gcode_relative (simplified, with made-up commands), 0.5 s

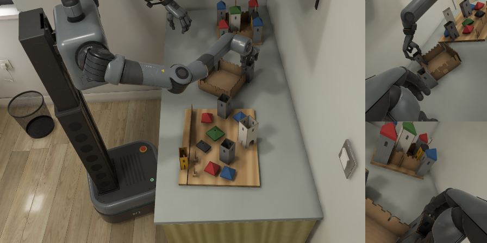R 742 -48 101, 0 1 -100, 79 61 1, 38, tips 17 20 124, 26 74 125, 6 74 124, -14 43 57. L 487 231 192, 1 0 -100, -67 74 -1, 45, tips 17 -16 123, 26 -78 124, 6 -78 124, -15 -78 121. Base. Camera 155 -1202 1232, 13 63 -77, 95 -29 -8

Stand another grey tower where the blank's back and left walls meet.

T1 G91 G1 X0.6 Y-1.0 Z2.0 A0.0 B0.0 C0.0 S41.3
T1 M100 (thumb) -1.2 -14.7 2.0
T1 M100 (index) 0.9 8.1 0.8
T1 M100 (middle) 0.0 8.0 1.6
T2 G91 G1 X0.0 Y0.0 Z0.0 A0.0 B0.0 C0.0 S45.6
